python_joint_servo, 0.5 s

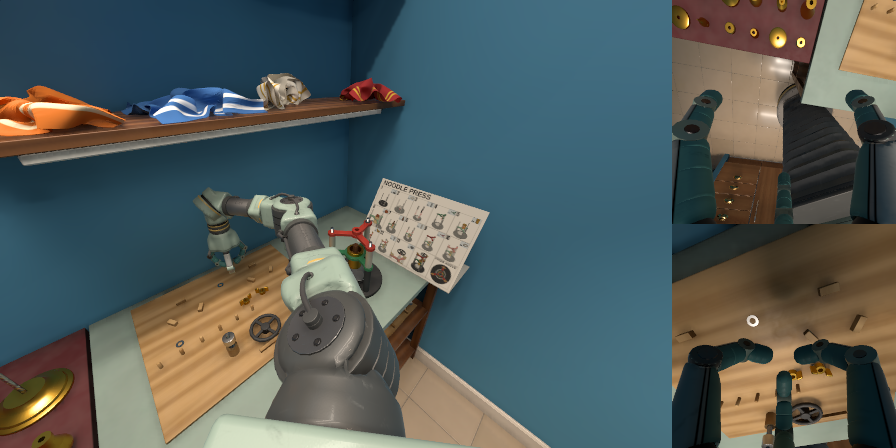R joints 66 71 -67 59 -129 104 -48, 446 -644 89, -1 1 -100, -100 -4 1, 26, tips 0 -22 132, 18 10 132, -18 11 132. L joints 111 9 -89 90 -108 116 -46, 452 -29 325, 0 0 -100, 0 -100 0, 142, tips 0 82 147, 71 -41 147, -71 -41 147. Torso joints 377. Base. Head -84 32. Camera 35 -93 634, 9 -84 -53, -99 -10 0
right.servo_j([1.151, 1.233, -1.171, 1.032, -2.253, 1.819, -0.835])
right.gripper.move(0.026)
right.move_thumb(0.000, -0.022, 0.132)
right.move_index(0.018, 0.010, 0.132)
right.move_middle(-0.018, 0.011, 0.132)
left.servo_j([1.933, 0.158, -1.547, 1.575, -1.886, 2.020, -0.806])
left.gripper.move(0.142)
left.move_thumb(0.000, 0.082, 0.147)
left.move_index(0.071, -0.041, 0.147)
left.move_middle(-0.071, -0.041, 0.147)
torso.move(0.377)
base.move(0.000, 0.000, 0.000)
head.move(-1.466, 0.560)

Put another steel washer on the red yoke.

right.servo_j([1.162, 0.990, -1.177, 0.668, -2.265, 1.710, -0.915])
left.servo_j([1.934, 0.157, -1.545, 1.578, -1.886, 2.020, -0.803])
